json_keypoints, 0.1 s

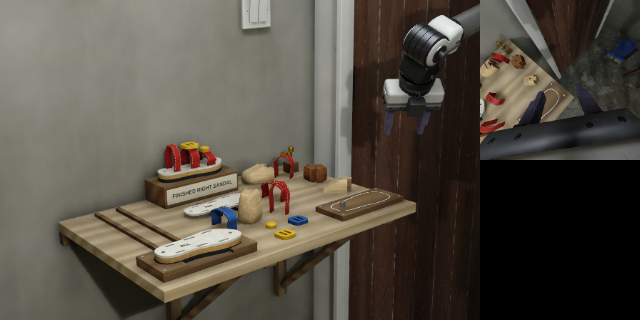R 613 129 1004, 50 -23 -84, -43 -90 -1, 58. Base. Camera -479 1044 1328, 87 -42 -27, -44 -90 -3
{"arm": {"points": [553.0, 156.6, 1104.6, 629.6, 164.6, 1004.6, 596.4, 93.9, 1004.0]}, "base": [0.0, 0.0, 0.000]}

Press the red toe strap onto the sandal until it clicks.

{"arm": {"points": [567.0, 175.8, 1095.8, 639.1, 178.9, 996.2, 620.4, 128.1, 995.8]}}
